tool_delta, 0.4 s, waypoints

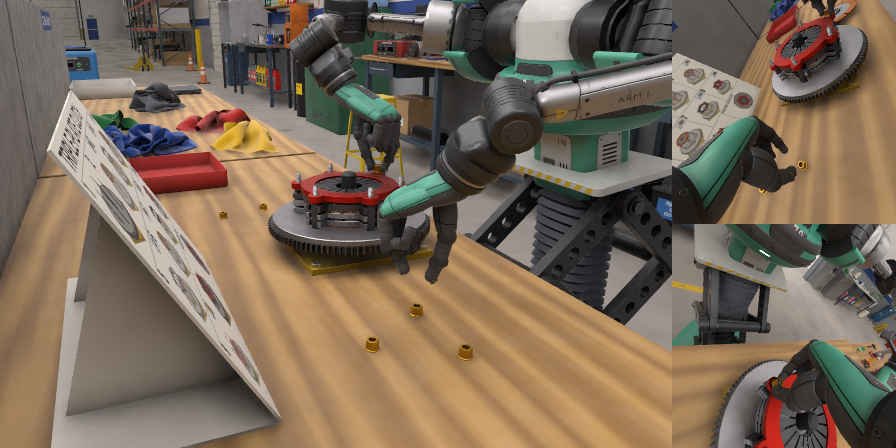R 68 220 954, 1 100 -2, 93 -1 -36, 1, tips 17 36 124, 16 58 126, 7 45 62, -10 42 56, -22 42 51. L 96 278 644, 0 100 1, 80 0 -60, 11, tips 15 -29 125, 15 -66 125, 6 -43 74, -10 -40 66, -22 -39 59. Base. Camera 342, 0 32 95, 100 1 0

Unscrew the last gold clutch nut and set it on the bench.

R502503499500501399499t499514495i503485495m500500500r500501499l500500500 L500500500500500500499t500500500i500500500m500501499r500500499l500499500 B500500500
